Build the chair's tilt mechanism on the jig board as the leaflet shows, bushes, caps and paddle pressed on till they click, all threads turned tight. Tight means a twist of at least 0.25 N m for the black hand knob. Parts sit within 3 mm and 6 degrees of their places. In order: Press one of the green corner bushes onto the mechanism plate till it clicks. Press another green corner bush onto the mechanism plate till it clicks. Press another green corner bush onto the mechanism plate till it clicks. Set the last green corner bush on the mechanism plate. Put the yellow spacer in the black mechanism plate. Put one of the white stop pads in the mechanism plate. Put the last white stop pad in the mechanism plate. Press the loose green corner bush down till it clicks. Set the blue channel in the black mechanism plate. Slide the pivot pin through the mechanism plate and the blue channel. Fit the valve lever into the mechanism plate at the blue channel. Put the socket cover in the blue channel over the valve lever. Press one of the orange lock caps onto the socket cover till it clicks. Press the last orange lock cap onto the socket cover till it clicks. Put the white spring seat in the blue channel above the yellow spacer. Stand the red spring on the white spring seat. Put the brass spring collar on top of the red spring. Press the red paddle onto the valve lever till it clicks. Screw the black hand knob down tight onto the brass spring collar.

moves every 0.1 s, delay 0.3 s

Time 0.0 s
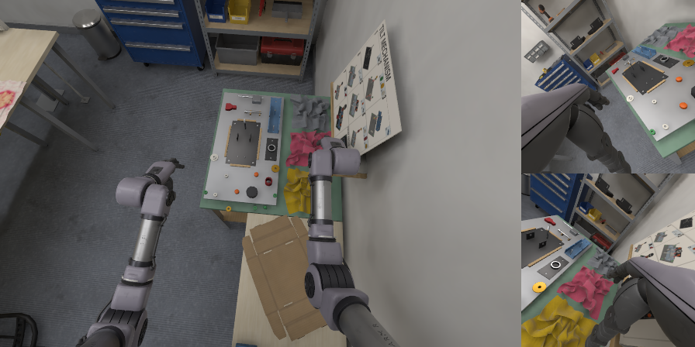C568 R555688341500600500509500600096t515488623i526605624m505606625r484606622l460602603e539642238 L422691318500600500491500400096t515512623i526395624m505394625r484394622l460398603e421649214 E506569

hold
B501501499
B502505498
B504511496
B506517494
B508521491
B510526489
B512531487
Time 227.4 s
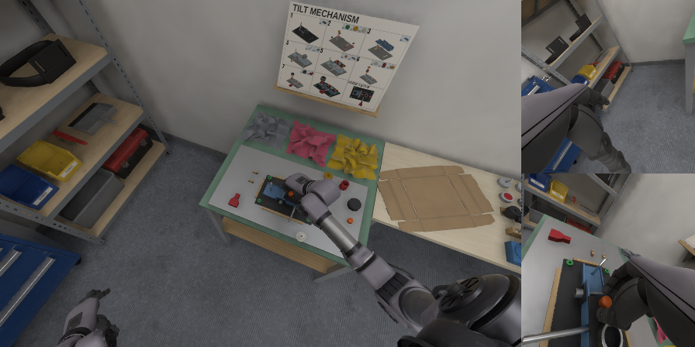C560 R530705346497600505442494581028t515525624i522568625m505568625r488542558l473538553e583651253 L388694245500600500558500419096t515512623i526395624m505394625r484394622l460398603e456651165 E464560

R500492500
R500487500
R500490500
R500496500
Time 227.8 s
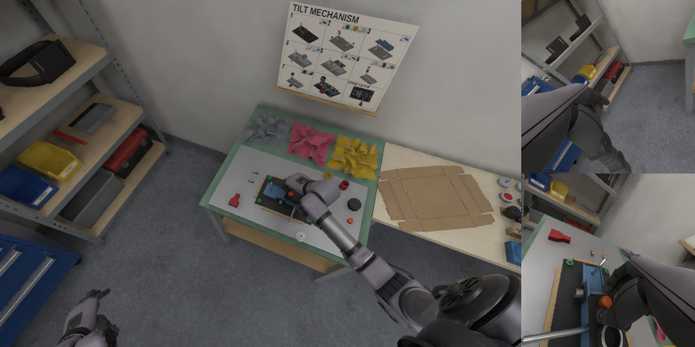C560 R530705346497600505442494581030t515525624i522570625m505569625r489540564l473537559e583651253 L388694245500600500558500419096t515512623i526395624m505394625r484394622l460398603e456651165 E464560

hold
hold
Rt500501500i500498500m500498500
Rt500504500i500495500m500495500
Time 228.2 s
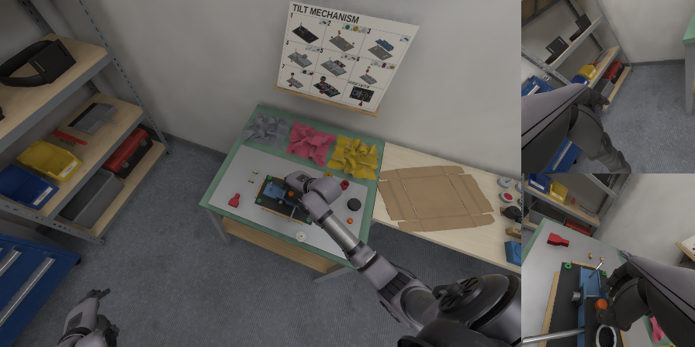C560 R530701346497600505442494581030t515525624i522570625m505569625r489540566l473537559e585650253 L388694245500600500558500419096t515512623i526395624m505394625r484394622l460398603e456651165 E464560

Rm500495500
Rt500504500i500495500m500495500
Rt500503500i500495500m500495500
Rt500503500i500495500m500495500
Rt500503500i499495500m500494500
Rt500503500i499494500m500494500
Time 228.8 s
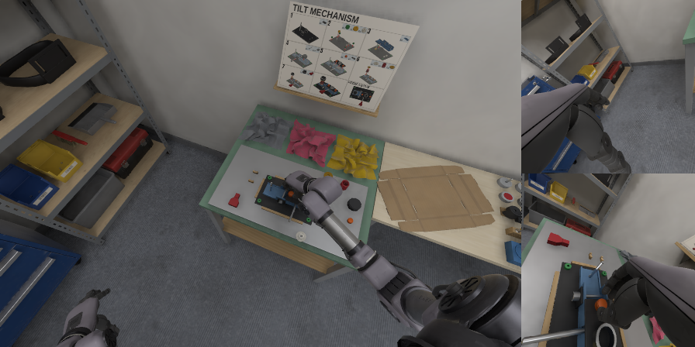C560 R530701346497600505442494581021t515528624i522565625m505564625r489540566l473537559e585650253 L388694245500600500558500419096t515512623i526395624m505394625r484394622l460398603e456651165 E464560

Rt500504501i499494500m500494500
Ri499494500m500494500
Rt500505500i499494500m500495500
Rt500507500
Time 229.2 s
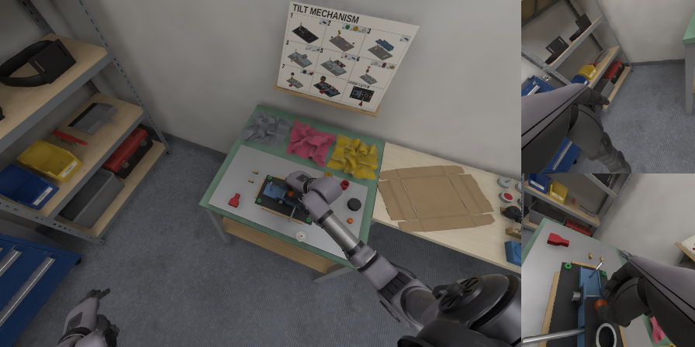C560 R530701346497600505442494581011t515532624i521558626m505557626r489540566l473537559e585650253 L388694245500600500558500419096t515512623i526395624m505394625r484394622l460398603e456651165 E464560

Rt500507499
R501502501t500506499
R501504501t501507497i500496498m500497498
R501506501t503522490i499488494m500489493r500500498l500501498
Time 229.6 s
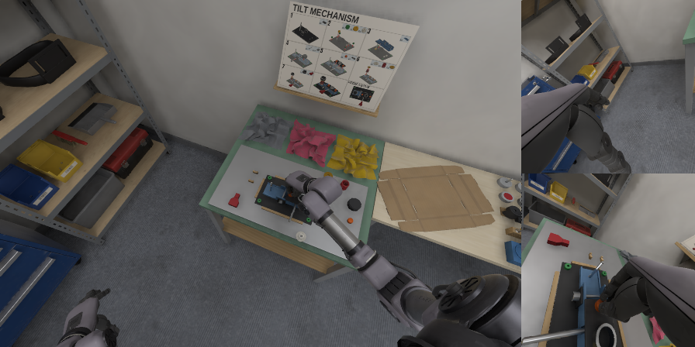C560 R530701346497600505442494581000t515537625i521552626m505551626r489540566l473537559e585650253 L388694245500600500558500419096t515512623i526395624m505394625r484394622l460398603e456651165 E464560

R500509500t502520492i499489495m500491495r500500497l500500497
R500512499t502513495i499490496m500494497
R500516499t501507498i499493498m500498500r500500497l500500498
R501516499499500499500t501506498m500499500l500501499
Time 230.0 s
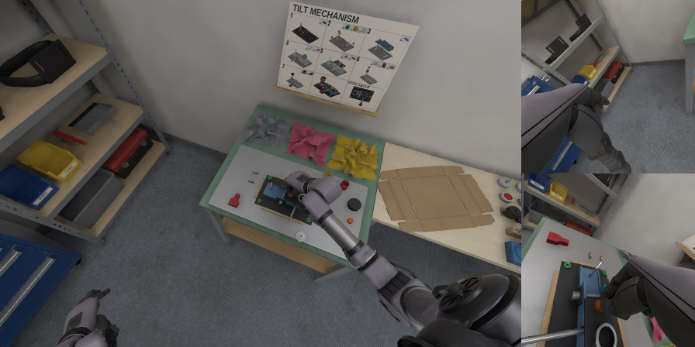C560 R531702347497600505442494581000t515541624i521551625m505548624r489540566l473537559e584650253 L388694245500600500558500419096t515512623i526395624m505394625r484394622l460398603e456651165 E464560

Rt501507498r500500499l500501500
Rr500500501
Rl500500501
R501515498i500495498
